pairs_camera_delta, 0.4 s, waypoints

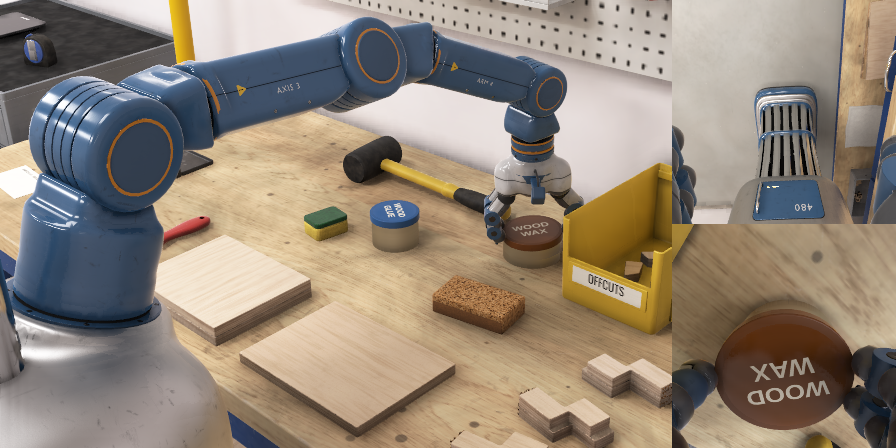R 289 0 1490, 10 86 50, -99 2 16, 80, tips 0 -52 115, 15 50 117, -15 51 117. L -673 -130 1238, 6 89 46, 73 -35 58, 115, tips 0 72 116, 15 -71 117, -15 -71 117. Camera 1656, -6 -89 -46

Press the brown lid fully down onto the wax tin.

R: position x=+1 y=+6 z=+4 rotation rx=-0.6 ry=-0.3 rz=+0.8 grip=-15 thumb thumb_x=+0 thumb_y=+6 thumb_z=+1 index index_x=-1 index_y=-6 index_z=+0 middle middle_x=+1 middle_y=-6 middle_z=+0 | L: position x=+0 y=+0 z=+0
